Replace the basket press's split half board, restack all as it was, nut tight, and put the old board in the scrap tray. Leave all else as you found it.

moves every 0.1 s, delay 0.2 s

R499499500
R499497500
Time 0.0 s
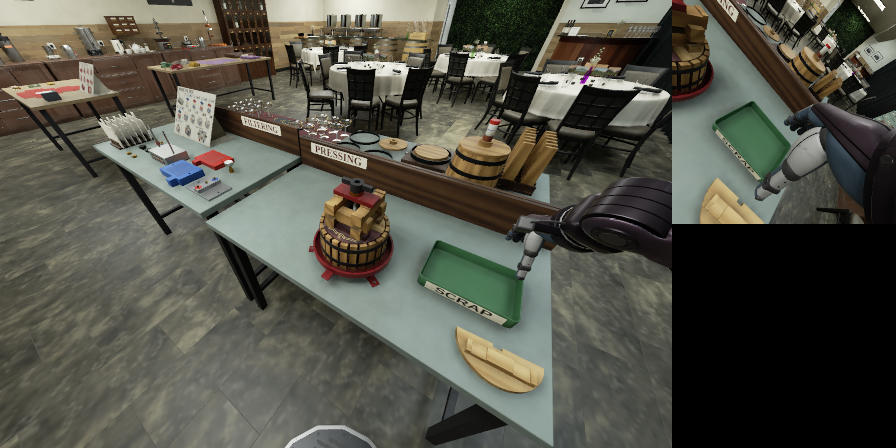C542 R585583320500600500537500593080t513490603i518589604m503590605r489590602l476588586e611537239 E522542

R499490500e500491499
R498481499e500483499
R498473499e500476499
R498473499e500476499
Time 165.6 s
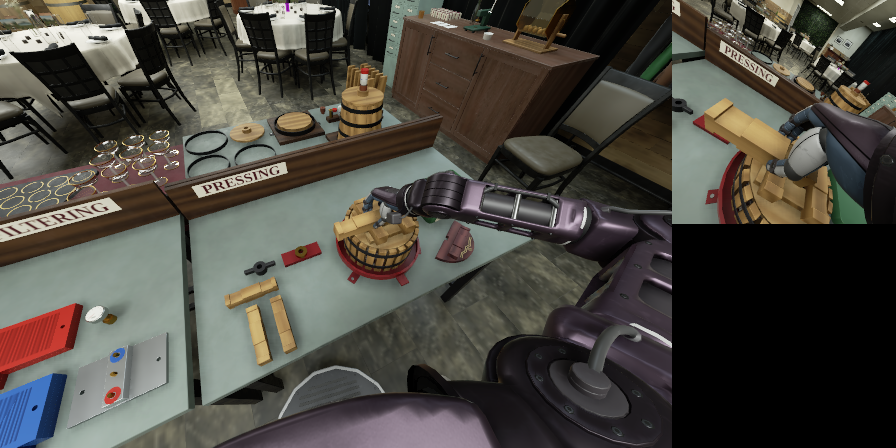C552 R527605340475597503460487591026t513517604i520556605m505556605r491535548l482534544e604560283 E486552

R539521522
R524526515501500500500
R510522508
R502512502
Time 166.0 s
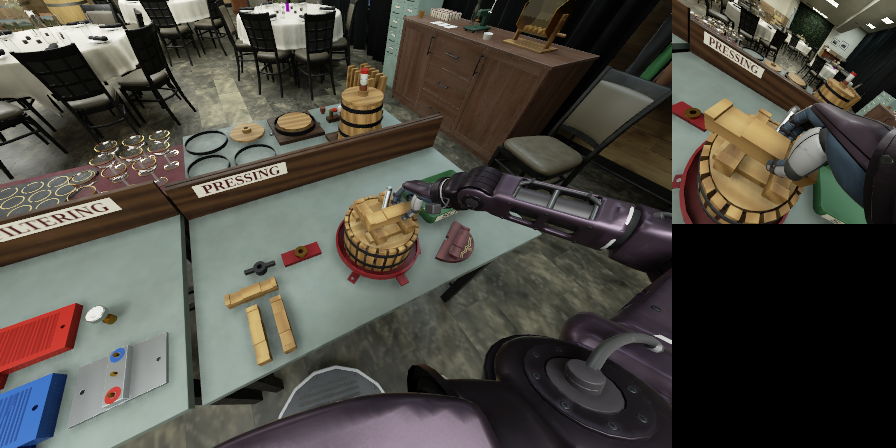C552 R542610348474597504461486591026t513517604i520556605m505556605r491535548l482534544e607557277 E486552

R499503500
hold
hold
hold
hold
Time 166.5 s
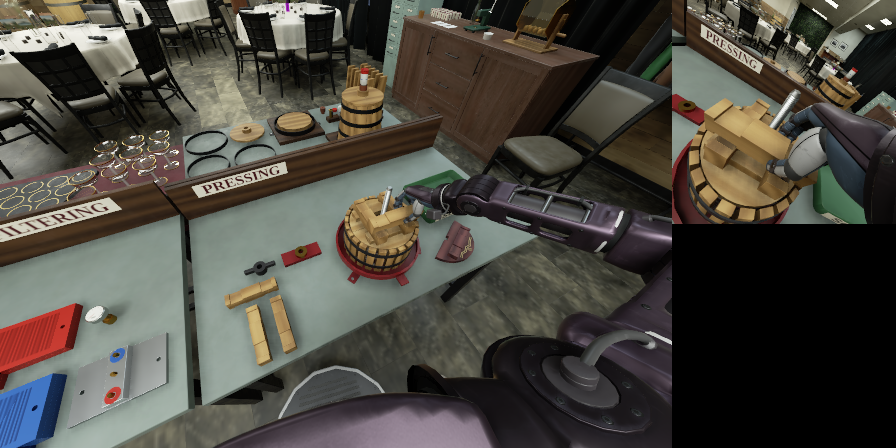C552 R543615349475597504460485591026t513517604i520556605m505556605r491535548l482534544e607558278 E486552

hold
R498504501499499500500
R498508502
R498510502499499500500
R499508501
R499504499
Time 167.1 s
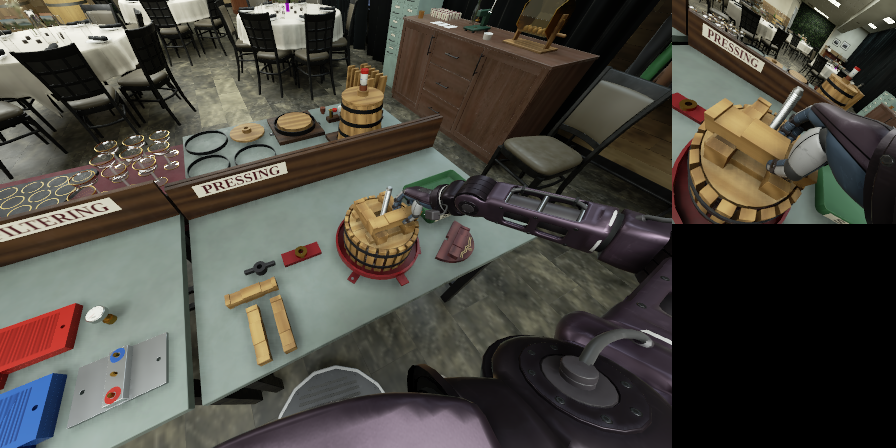C552 R543617350474597503460486590026t513517604i520556605m505556605r491535548l482534544e606559278 E486552

R500502498499500499500
R499501499495500498500
R498502501492500496500
R497503503491500496500
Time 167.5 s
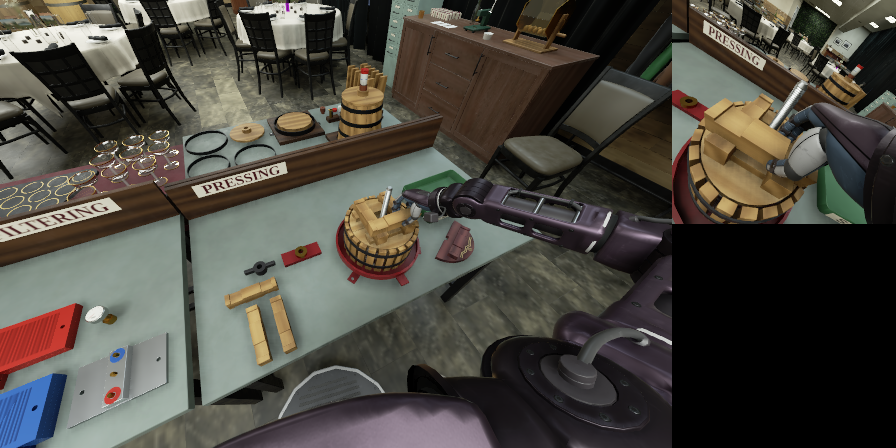C552 R543619350476597501459489591026t513517604i520556605m505556605r491535548l482534544e605560279 E486552

R497502503492500497500i498487496m500487495r500501499l500501499
R498501501495500498500
hold
hold
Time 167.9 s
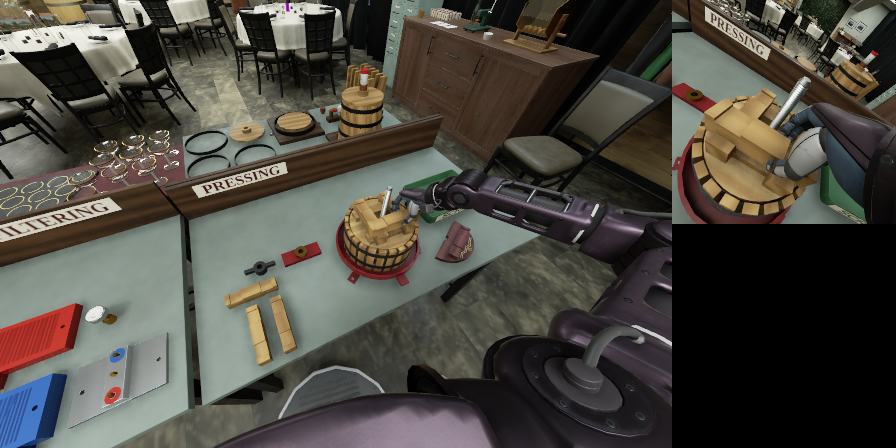C552 R543619350480597491459500591026t513517604i520556605m505556605r491535547l482535543e603562283 E486552

hold
R499500499500500499500t501513497i499494498m500493498
Rt501500500i500499500m500499500
R499500499501500499500t500498500i500502500m500502500
Rt500496500i500504500m500504500
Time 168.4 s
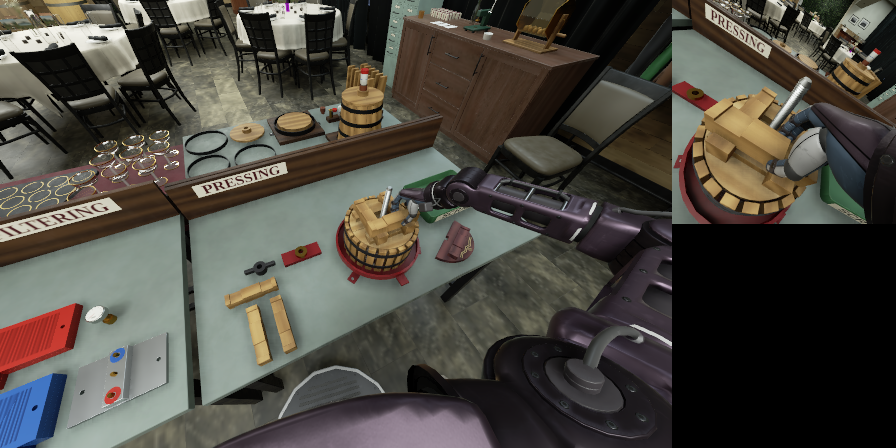C552 R543619350481598491459500591027t513517604i519556605m506556605r491535547l482535543e603562283 E486552

R499500499t500492500i500511500m500513500r500500501l500500501
Rt500491500i500512500m500513500r500499505l501497503
Rt500495500i500509500m500509500r500499504l500498504
R499499500t500501500i500502500m500502500
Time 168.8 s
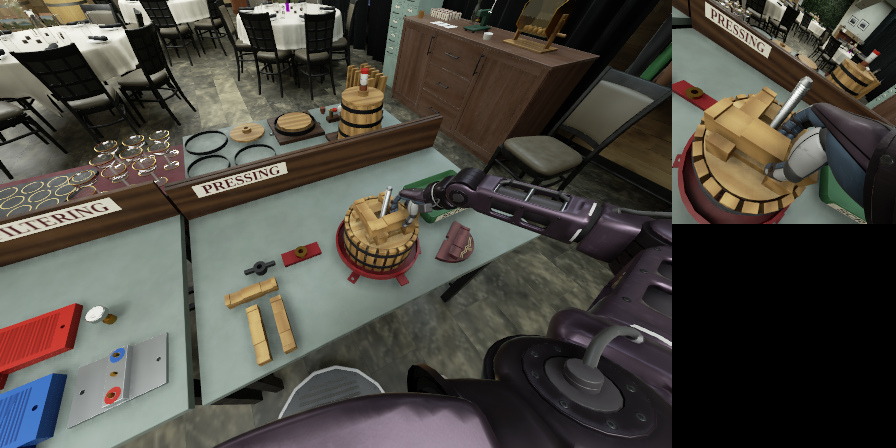C552 R543620350481598492459500591045t513509605i520566605m506567606r492535548l482534544e603562283 E486552

R499490500t500498500i500505500m500504500r500500502l501499502
R499476499499500501500l500501503
R498466494r500500502l500500503
R498462487r500500502
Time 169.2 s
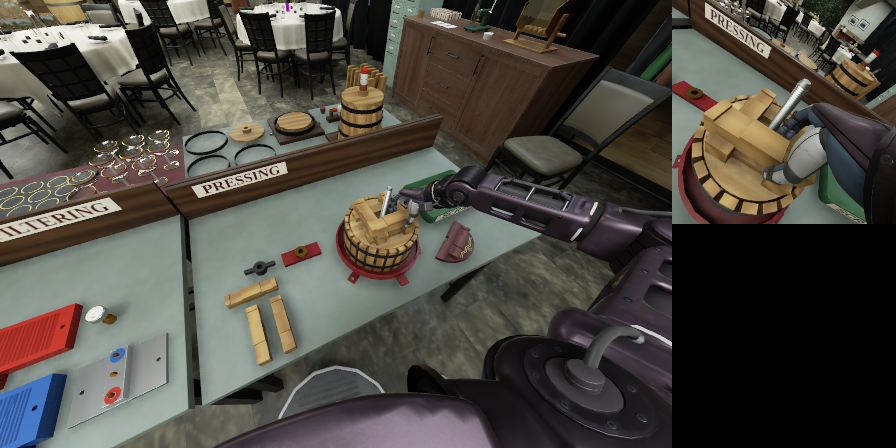C552 R543618350481598491459500591051t513507605i520571605m506571606r492534552l482532547e603561283 E486552

R489469476
R477477466r500500502l501500501
R462491463
R451502465500500499500e493505514
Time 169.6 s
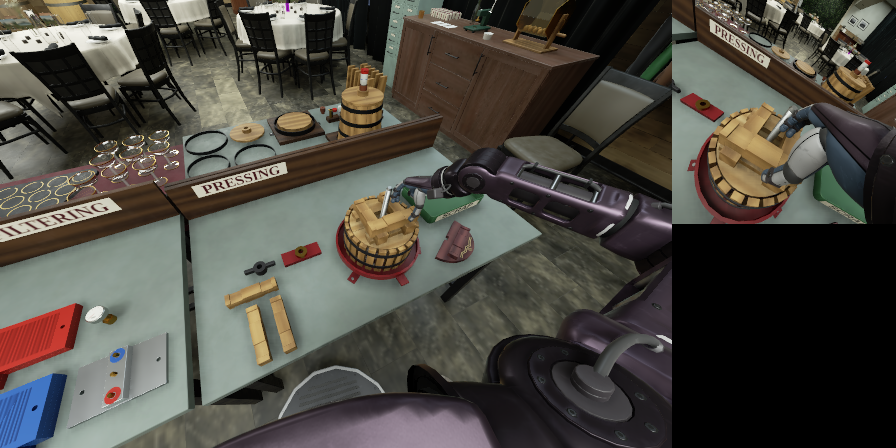C552 R539604343480598491459500591056t513505605i520574605m506573606r492534554l482533550e606556279 E486552

R444512471
R442517477
R441522481500500500500
R442525484
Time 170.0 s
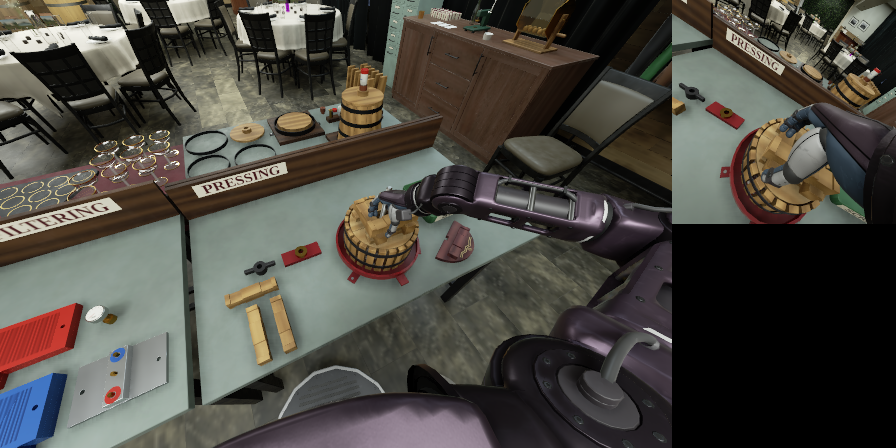C552 R523606332481598491459500591056t513505605i520574605m506573606r492534555l482533550e603559284 E486552

R441527487500500499500
R441528489
R441528490501500499500e446534529
R441528489e444531524
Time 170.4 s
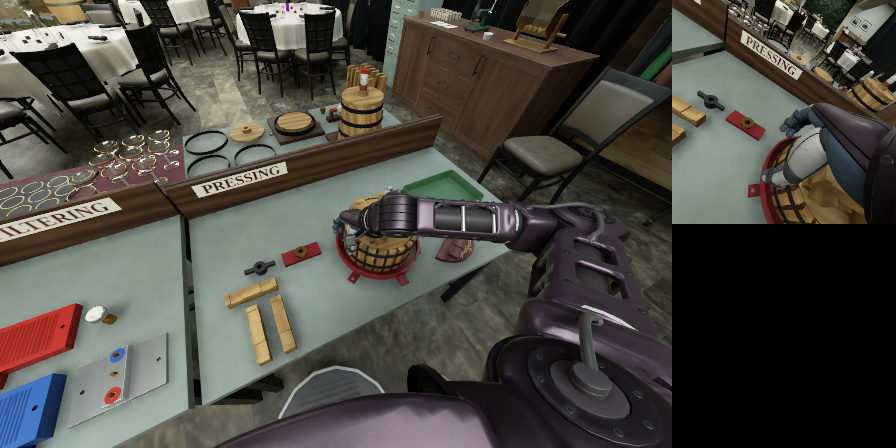C552 R499617326482598491459501591056t513505605i520574605m506574606r492534555l482533550e584574302 E486552

R442527488501500499500e442523522
R443527487e440512521
R443527488e440508517
R443530489501500499500e440515508
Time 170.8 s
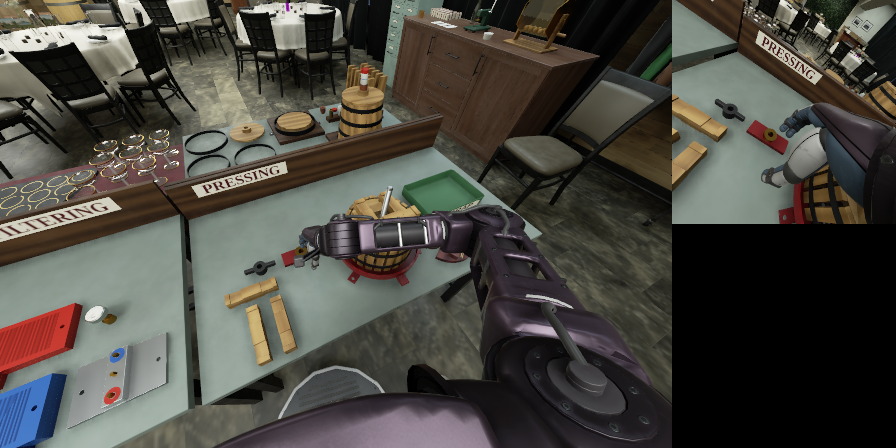C552 R480626323483598492459501591056t513505605i520574605m506574606r492534555l482533550e568583309 E486552

R444532491e443522499
R446535491e444524492
R448538492e448523488
R452541493e451522484
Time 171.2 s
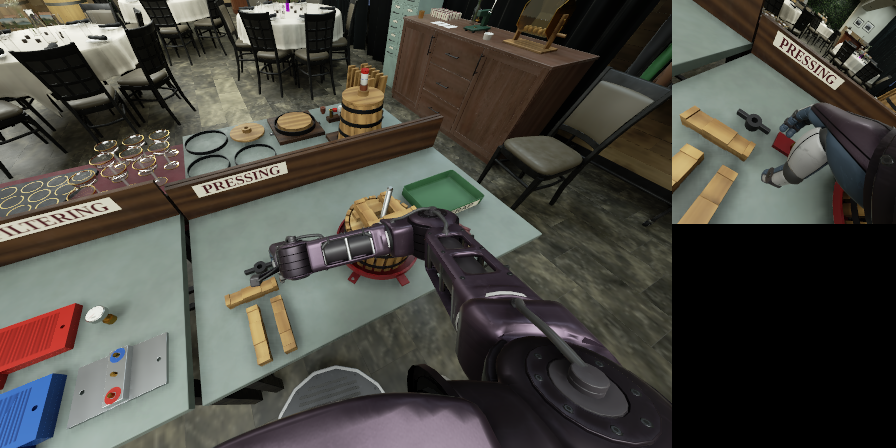C552 R456639319484598492459500591056t513505605i520574605m506574606r492534555l482533550e540590312 E486552

R463539495
R478534497
R491524499e490515486
R498512500
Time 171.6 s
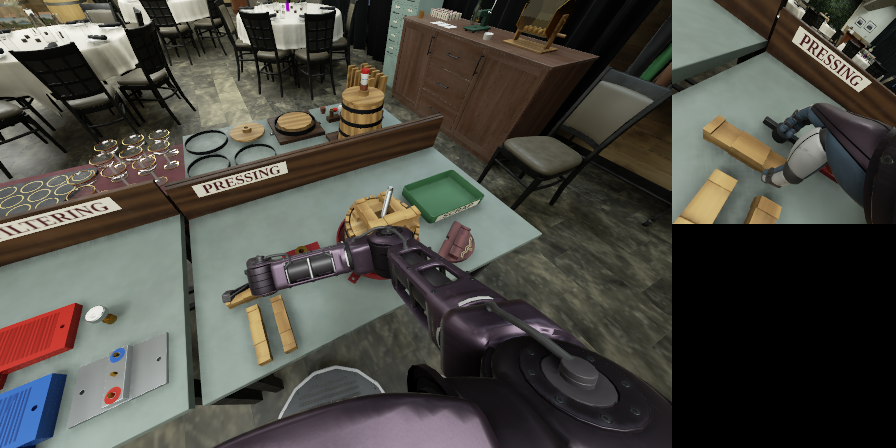C552 R442654317484598492459500591056t513505605i520574605m506574606r492534555l482533550e525597306 E486552

hold
hold
R500500500500501500500
hold
hold
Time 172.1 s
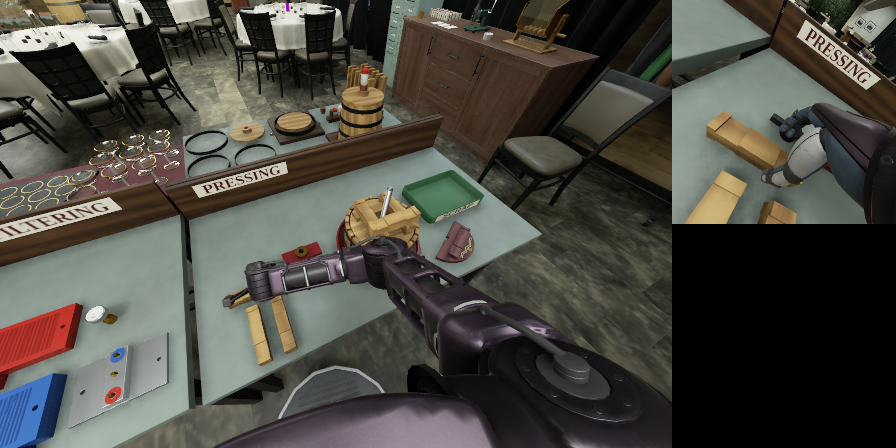C552 R441657317484598493459500591056t513505605i520574605m506574606r492534555l482533550e524600304 E486552

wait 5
R500509501t500504500i500495500m500495500
R500517501501499500500
R500522501t500504500i500495500m500495500
R500519500t500504500i500495500m500494500
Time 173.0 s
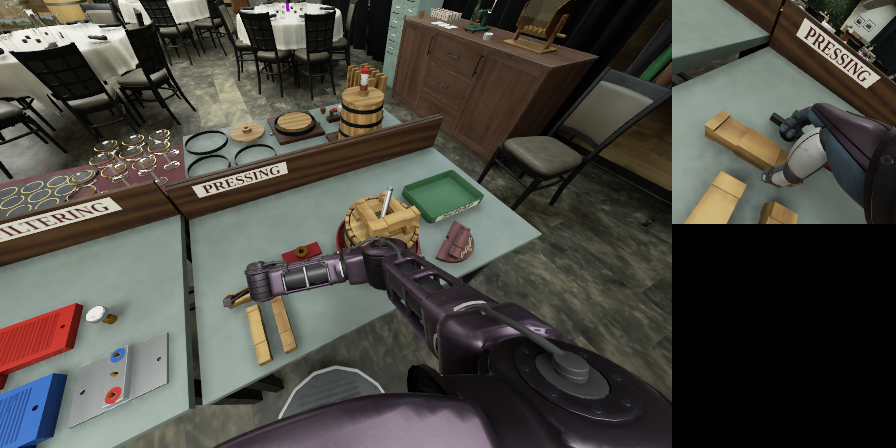C552 R441660317484598493460500591050t513507605i520570605m506570606r492534555l482533550e524601303 E486552

R500511500t500504500i500495500m500494500
Rt500504500i500495500m500494500
Rt500504500i500495500m500494500
R500500499t500504500i500495500m500494500
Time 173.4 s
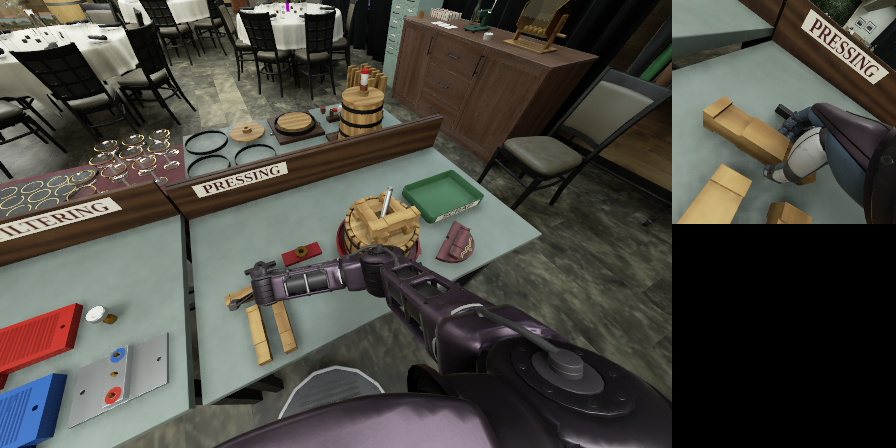C552 R441665318484598493459500591039t513512605i520565605m506564606r492534555l482533550e524603301 E486552

Rt500504500i500495500m500494500
Rt500505500i500495500m500494500
Rt500505500i500495500m500499499
Rt499500500i500495500
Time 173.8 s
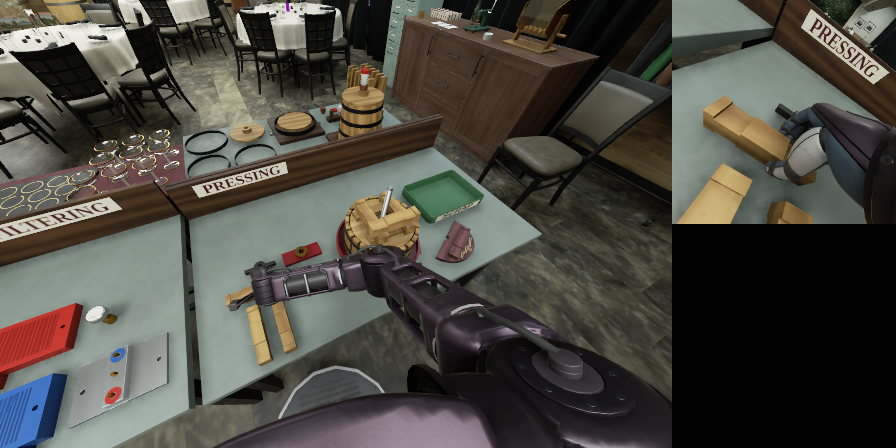C552 R441665317484598493459500591030t513515605i520559605m506558606r492534555l482533550e524603301 E486552

Rt500505499i500498499m500496498
Rt501514497i499494498m499491497r500500499l500500498
Rt502524494i499491497m499488496r500500498
Rt502526492i499489497m499487496
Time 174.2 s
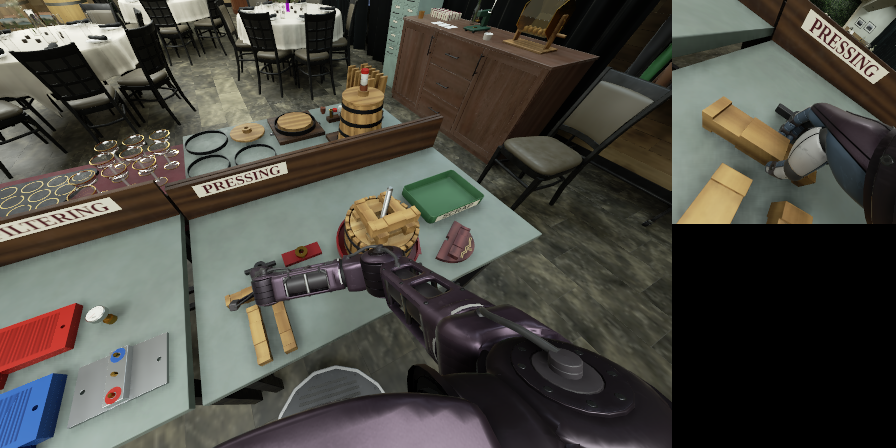C552 R441665317484598493459500591029t513515605i520557605m506557605r492534555l482533550e524603301 E486552

Rr500500498l501500498
R499493500i499489497r500500498
R500481500t502524493m500487495r500500498l501500498
R505468504r500500498l500500498e509485515
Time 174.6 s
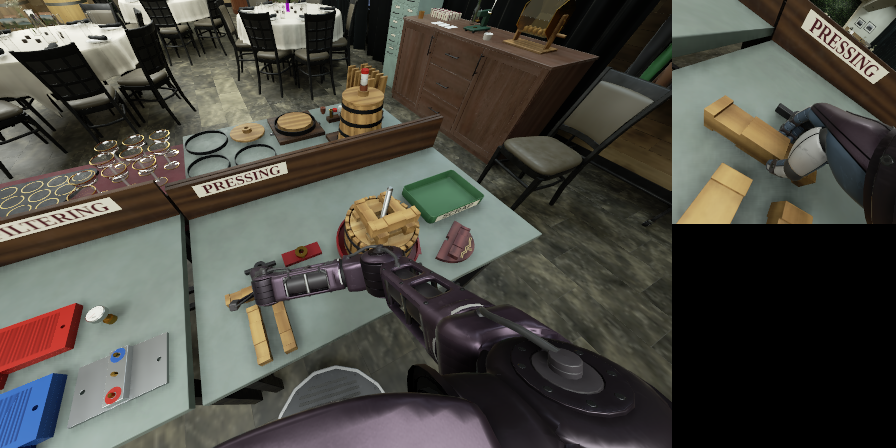C552 R441665317484598493459500591026t513518604i520557605m505557606r492534552l483533547e524603301 E486552

R514458510499500499500
R524455517r500500498l500500498
R532456522498500500500
R538460525498500500500
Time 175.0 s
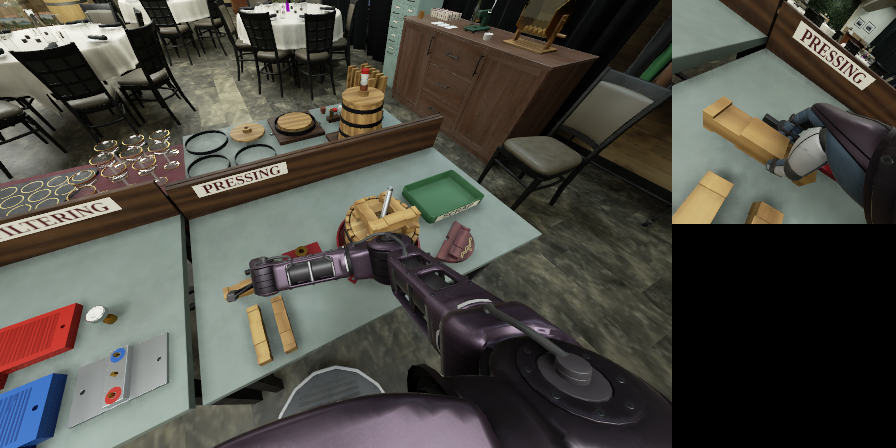C552 R444653320484599493459500591026t513517604i520557605m506556606r492534551l482533546e527598306 E486552

R541463527498500500500r500501498l500501499e542472516
R543466528498500499500e543470513
R543468528498500500500e543471509
R543470528497501500500e542473504
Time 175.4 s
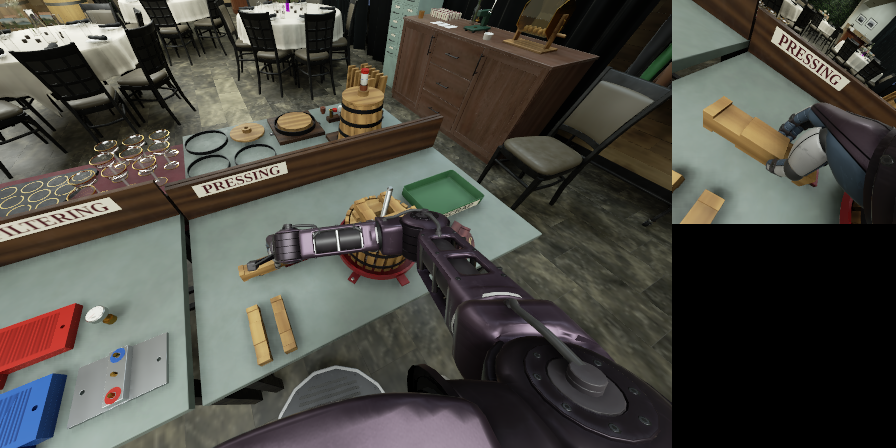C552 R461637331485598490459503591026t513517604i520557605m506556606r492535548l482534544e545586314 E486552

R544470528497501500500e541473501
R545471528497501499500r499501499l500501499e539473498
R545471528497500499500e537473496
R545472529e534474494
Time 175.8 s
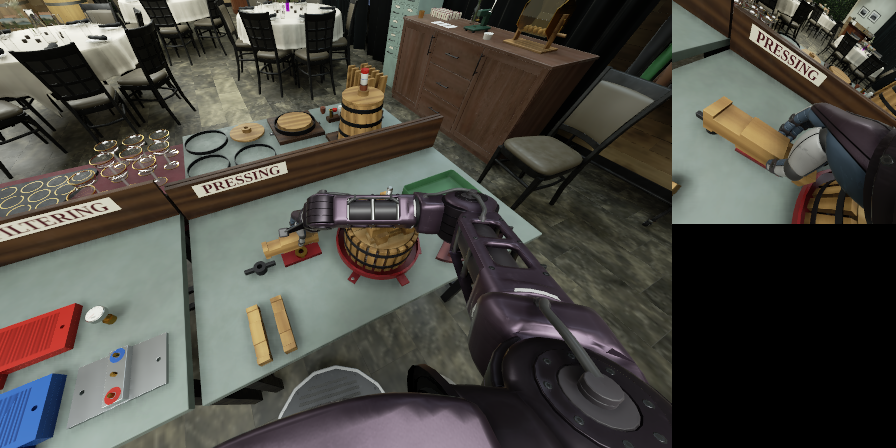C552 R477625342484598487460506591026t513517604i520557605m506556606r492535548l482534544e561576314 E486552

R545472529498500500500
R545472529497501500500
R545472529497501500500
R545473529
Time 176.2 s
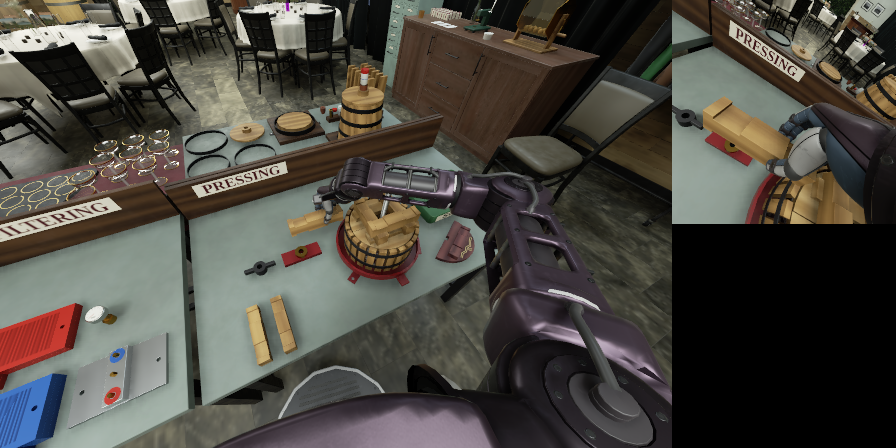C552 R493616352485598484460509591026t513517604i520557605m506556606r491536547l482535543e571569312 E486552

R547476528498500499500
R549480527498500499500m499486494
R552487525498500500500
R552498520499500500500
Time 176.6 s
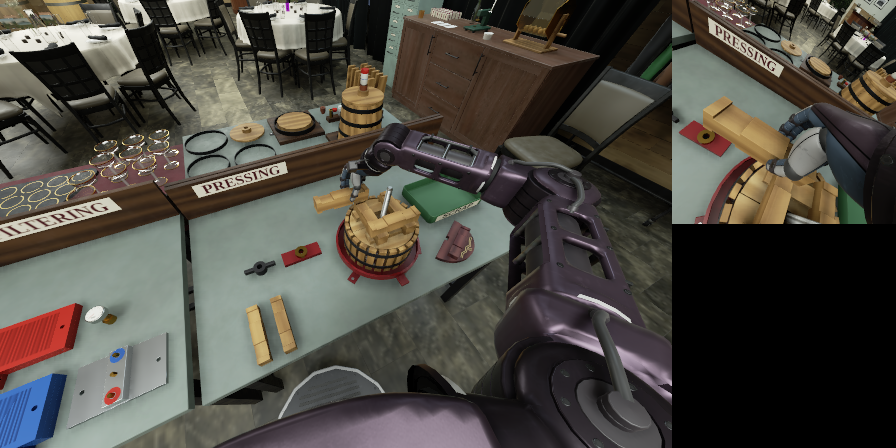C552 R513606364485597480461512591026t513517604i520557605m506556606r491536547l482535543e581561308 E486552

R551512514
R540522508e512504490
R525527503
R511521500
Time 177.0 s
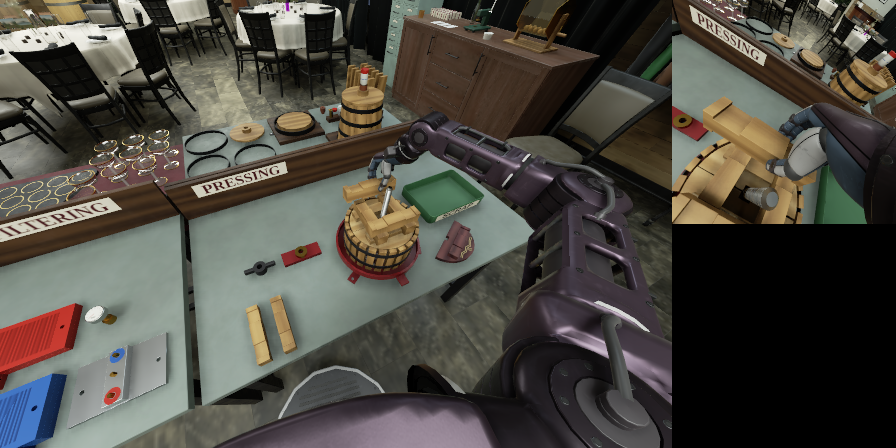C552 R530608370485597479461513591026t513517604i520557605m506556605r491536547l482535543e585561305 E486552

R503512499
hold
R499499499500501500500
hold
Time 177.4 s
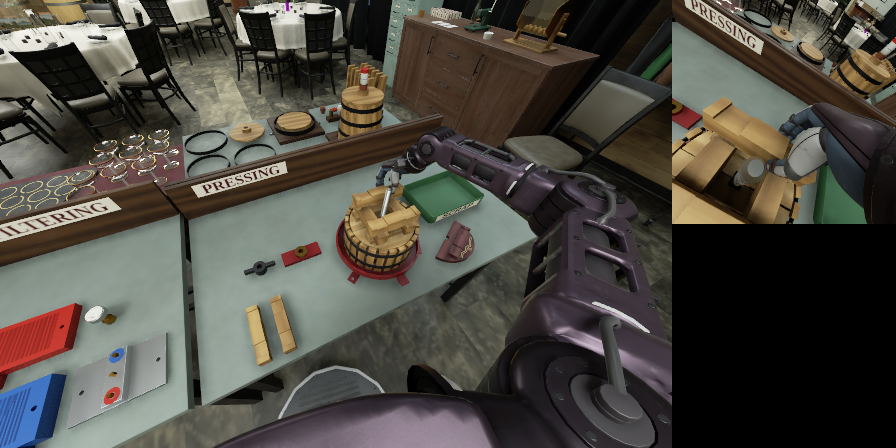C552 R535615371485597479461513591026t513517604i520557605m506556605r491536547l482535543e587563303 E486552

hold
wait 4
R498498498
hold
hold
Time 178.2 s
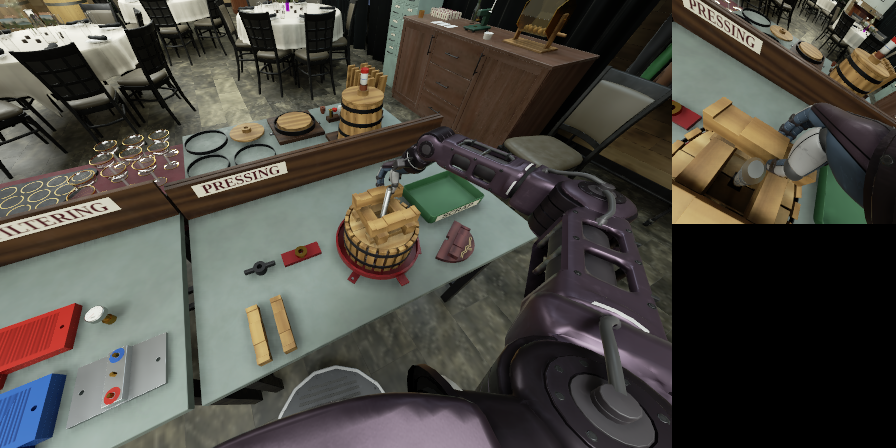C552 R534615371485597479461513591026t513517604i520557605m506556605r491536547l482535543e587563303 E486552

hold
R499503500500498499500
R499506500500497499500
R499509500
R499508500
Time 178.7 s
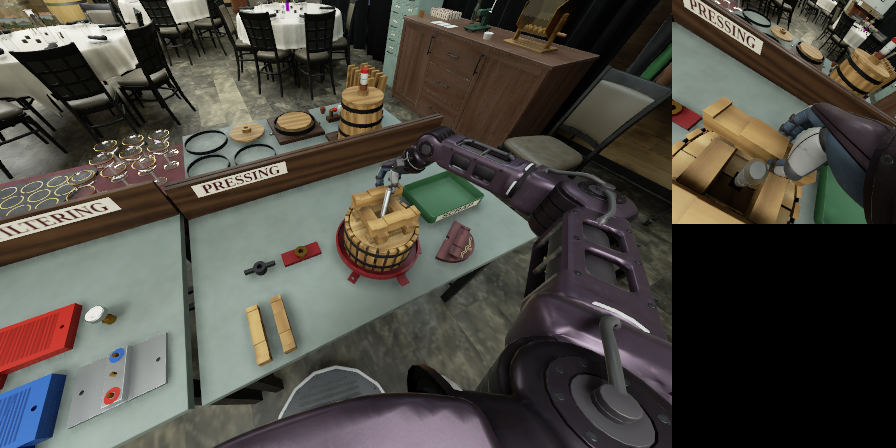C552 R534615371485597479461514591026t513517604i520557605m506556605r491536547l482535543e587563303 E486552

hold
R499502500502500500500
R499501498505500501500
R500501497508500503500
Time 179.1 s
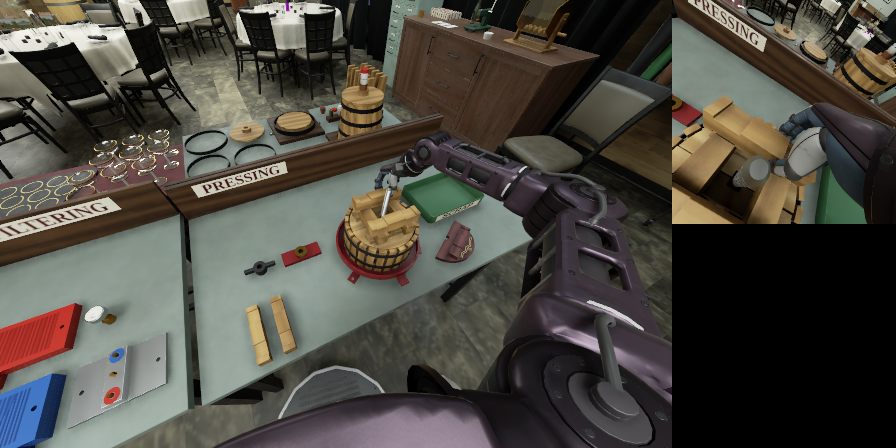C552 R534618371486597479459514590026t513517604i520557605m506556605r491536547l482535543e586565303 E486552

R500502496509500504500
R500502496508500504500
R500502497505500502500
hold
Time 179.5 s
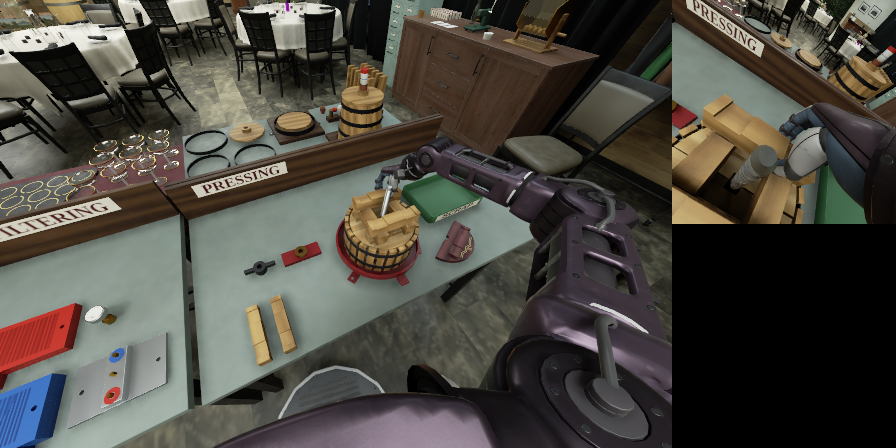C552 R534619371483598489459503591026t513517604i520556605m506556605r491536547l482535543e589565300 E486552

hold
R499495499
R499489499498500499500
R498487500497500499500
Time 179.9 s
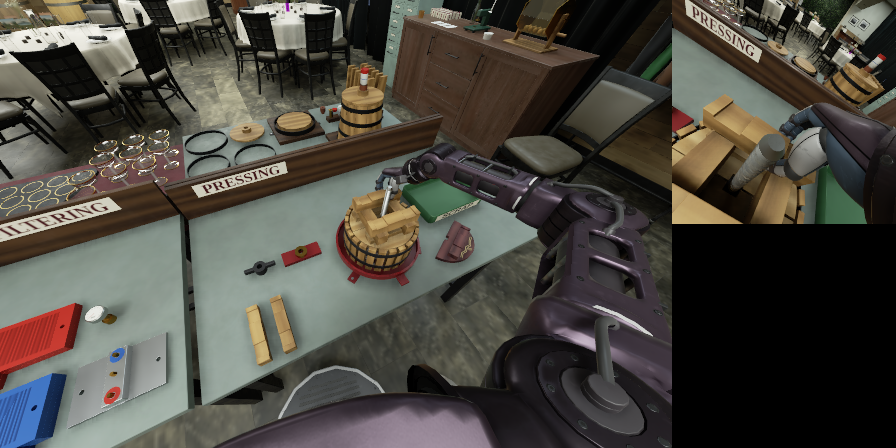C552 R535619371481598492459500591026t513517604i520556605m506556605r491536547l482535543e590565299 E486552

R498489500495500498500
R498493500494500497500
R498494500494500497500
R498495500494500497500
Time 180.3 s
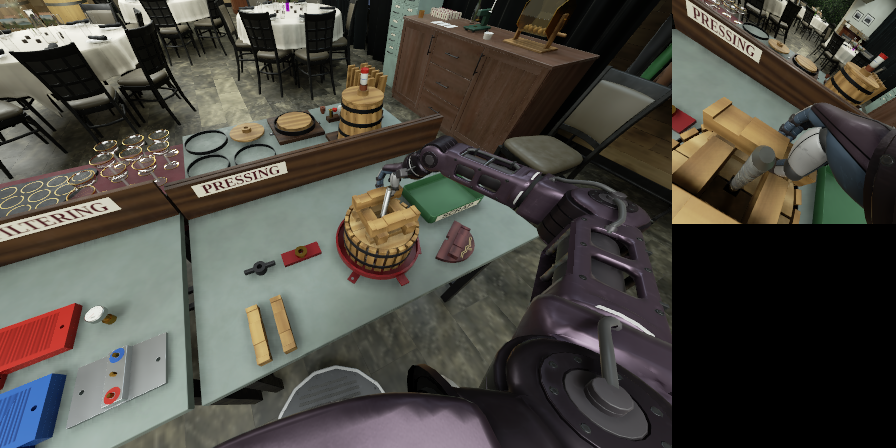C552 R534615371483598488459504591026t513517604i520556605m506556605r491536547l482535543e589564300 E486552

R499495500495500498500
R499498499
R499502499498500499500
hold
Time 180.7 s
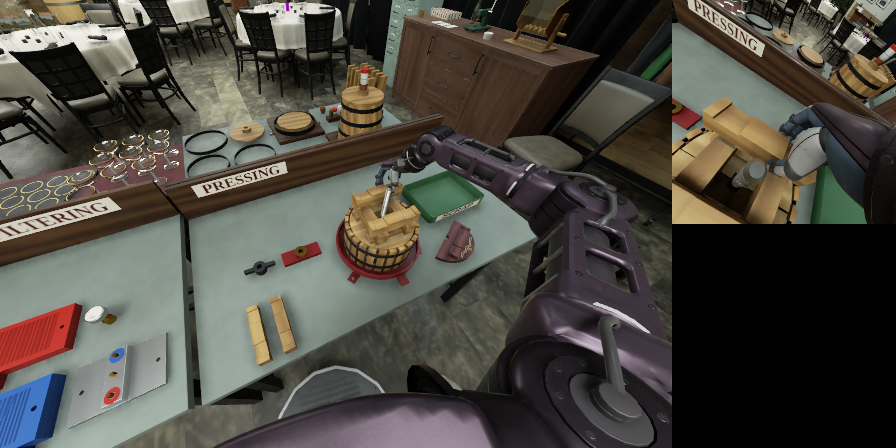C552 R534614371487597480459513590026t513517604i520556605m506556605r491536547l482535543e587563303 E486552

hold
hold
hold
hold
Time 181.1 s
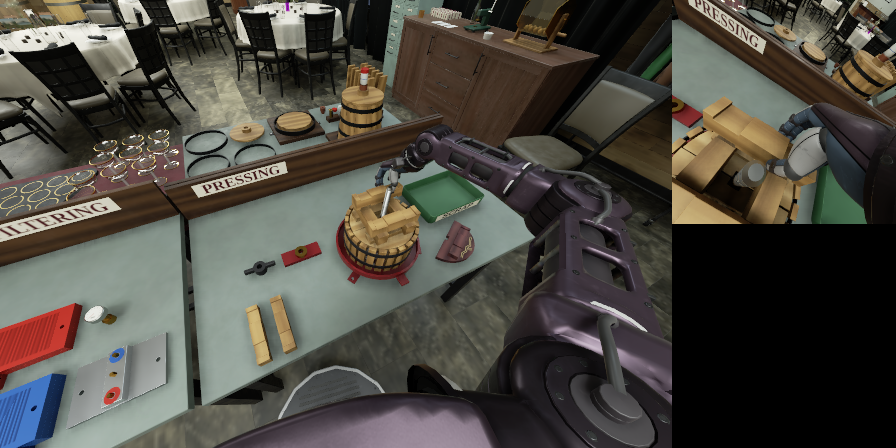C552 R534614371487597479459514590026t513517604i520556605m506556605r491536547l482535543e586563303 E486552

R500504499501501501500
R500508500
R500510500
R499507499
hold
R498501498
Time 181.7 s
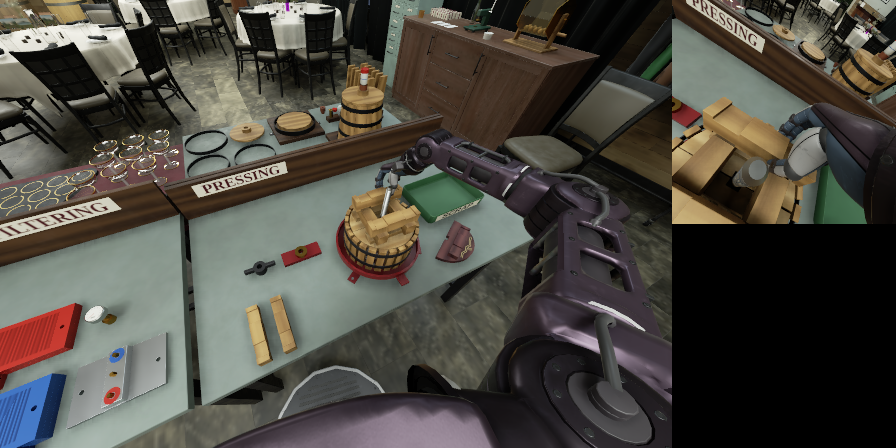C552 R534617371486597479460513591026t513517604i520556605m506556605r491536547l482535543e586565303 E486552

R500500499
R501500499
hold
R498499499
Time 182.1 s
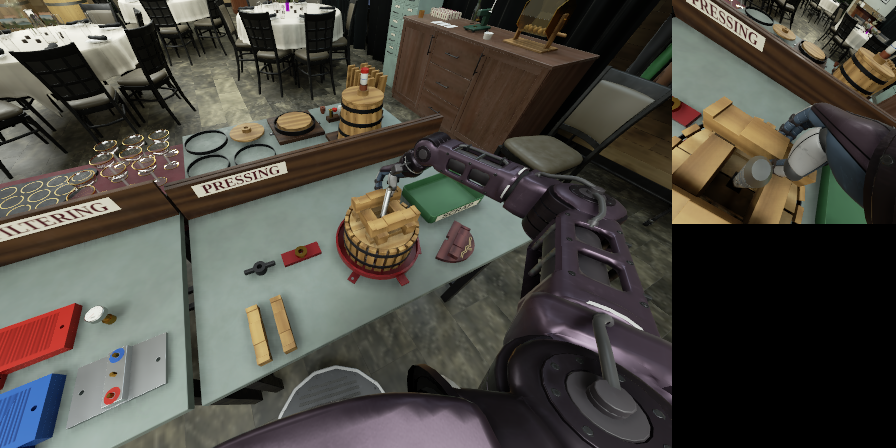C552 R534618371486597480460513591026t513517604i520556605m506556605r491536547l482535543e586565303 E486552

R498499500501500500500
R498499500502500501500
R499500498505500502500t503524493m498485494
R500501497508500503500
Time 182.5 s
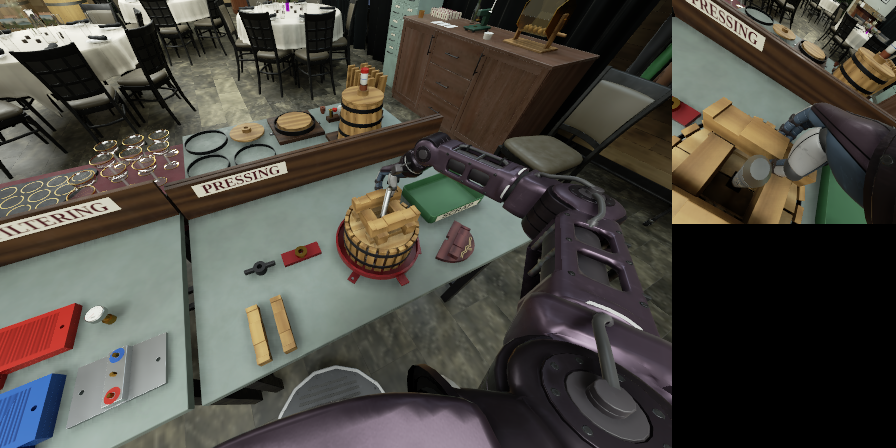C552 R534618372486597480460513591026t513517604i520556605m506556605r491536547l482535543e586565303 E486552

R501502496509500504500
R501501497508500504500
R500501498505500502500
hold
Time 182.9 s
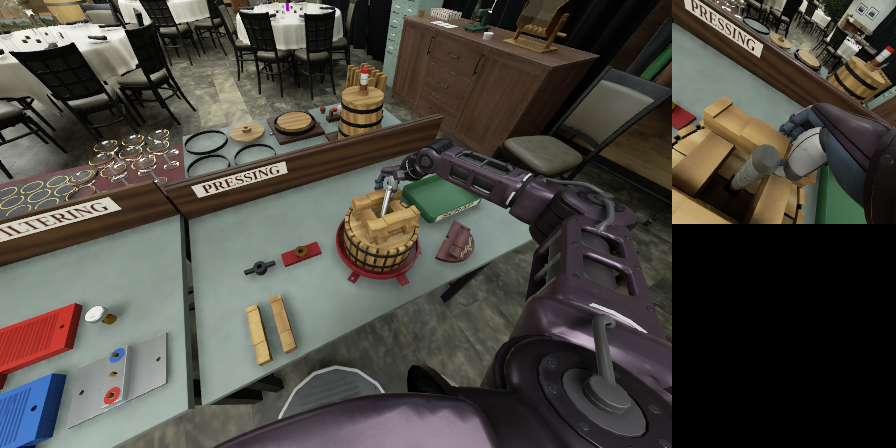C552 R534619371483598488459504591026t514517605i520556605m504556605r491536547l482535543e589566301 E486552

R499500499
hold
hold
R499500499501500499500t501513497i499494498m500493497
Rt500499500i500499500m500499500
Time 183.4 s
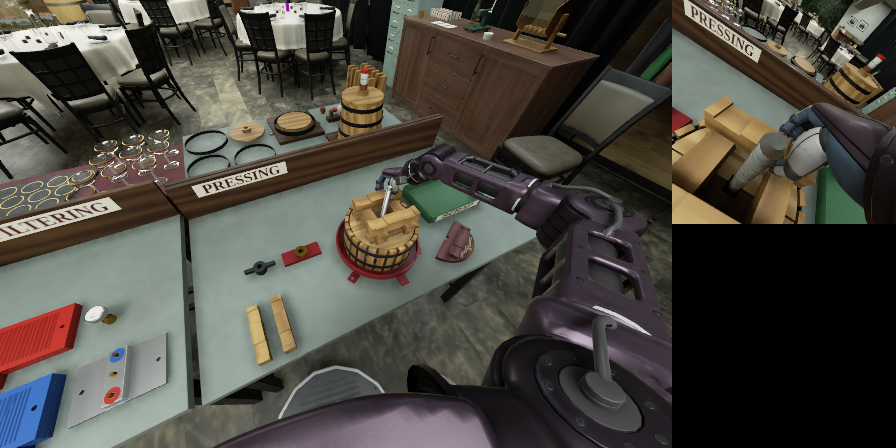C552 R535619371481598492459499591026t514517605i520556605m504556605r491536547l482535543e590566299 E486552

Rt500498500i500502500m500502500
Rt500496500i500505500m500504500
Rt500492500i500512500m500513500r500500501l500500501
Rt499491500i500512500m500513500r501497503l501498502
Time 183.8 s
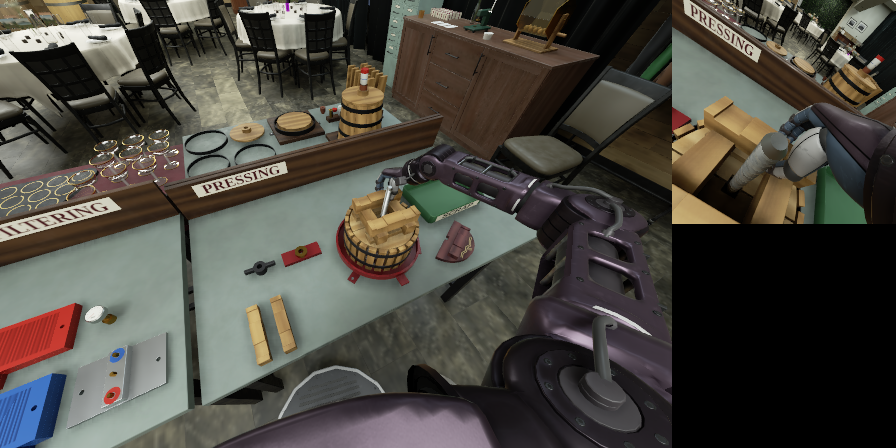C552 R535619371482598493459499591029t514514605i520557605m504556605r491536547l482535543e590566299 E486552

Rt499496500i500508500m501509500r500499505l500498504
R499498499t499500500r500499503l500499503
R499488499t500498500i500505500m501504500r500500502l500500502e502492500
R499476499500500501500i500504500m500504500r500500502l500501503
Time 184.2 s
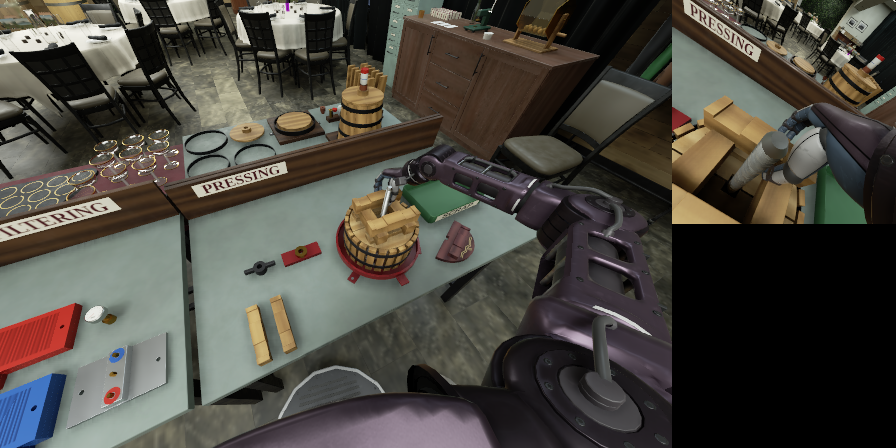C552 R535619371482598493459499591050t513507605i520569605m505569605r492534551l482533546e590566299 E486552

R495466501
R489464503t500499500r500500502l500500501
R475468503501496499500r500500502l501500501
R461475500503491499500
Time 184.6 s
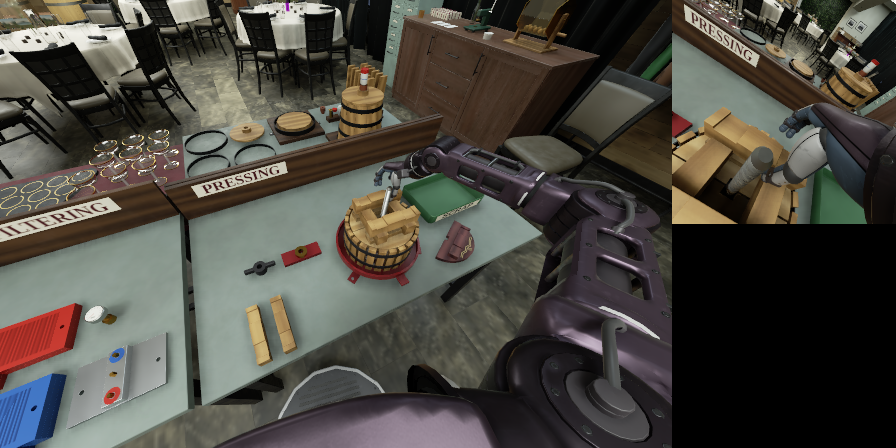C552 R534611372481598493459499591055t513505605i520573605m505573605r492534553l481534549e590562300 E486552

R452488489505486498500r500500502
R450500477506483497500l500499501
R455511466507482497500
R462515462507481497500e498507500
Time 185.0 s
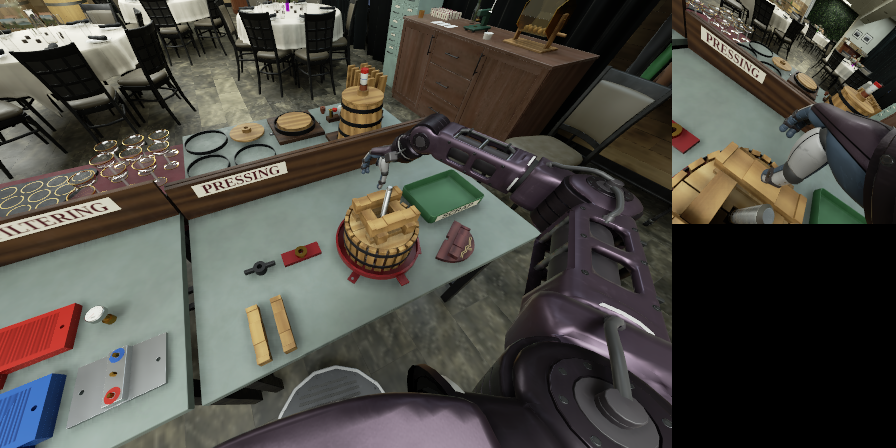C552 R520603370484599495448496585055t513505605i520573605m505573605r492534555l482534549e585562304 E486552

R468517460507480498500e501506498
R472517460507480497500
R474518461507480497500
R476517462507480497500
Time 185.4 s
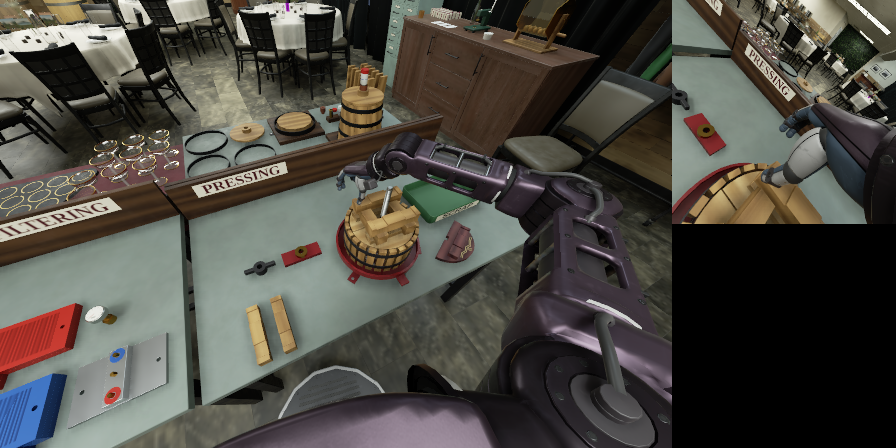C552 R506609357488599501428491569055t513505605i520573605m505573605r492534556l482533550e585565305 E486552

R477517463507480497500
R478517463507480497500
R479517463507480497500
R479517463507480497500
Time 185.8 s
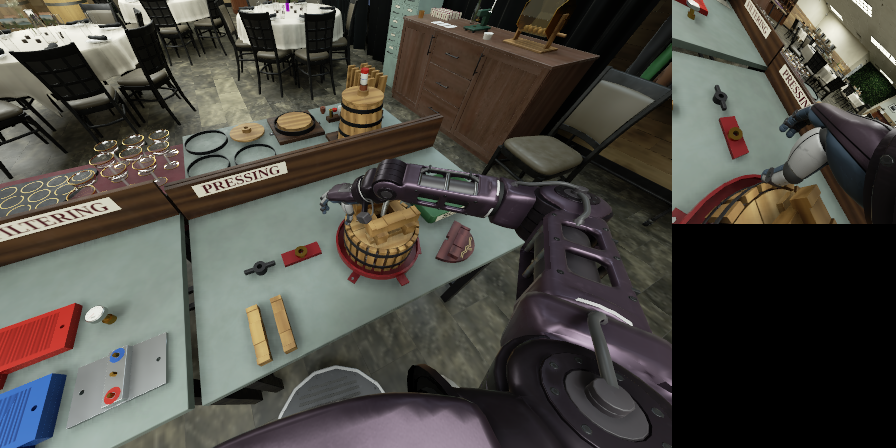C552 R498614345491599507414489550055t513505605i520573605m505573605r492534556l482533550e584567304 E486552

R480517463507480497500
R479517463508480497500
R479518463508480497500
R479519462507480497500
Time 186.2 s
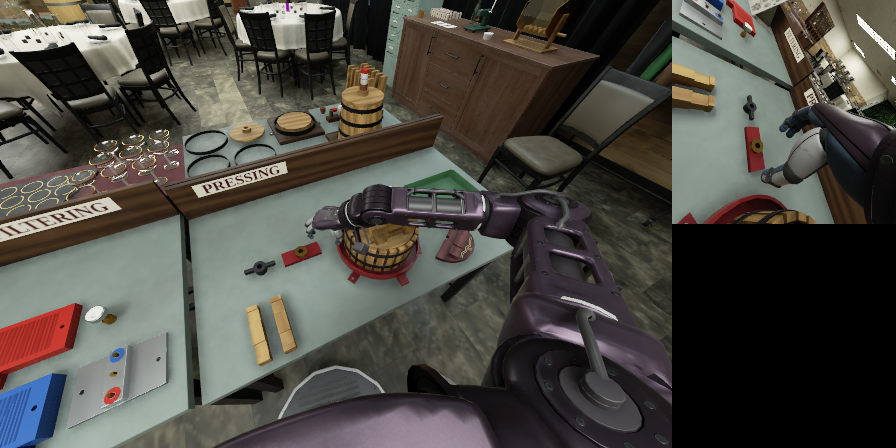C552 R490622330492599515403489522055t513505605i520573605m505573605r492534556l482533550e580573306 E486552

R478520461507480497500e483513506
R477521460507481497500e480515506
R476523458507481497500
R475525457507481497500
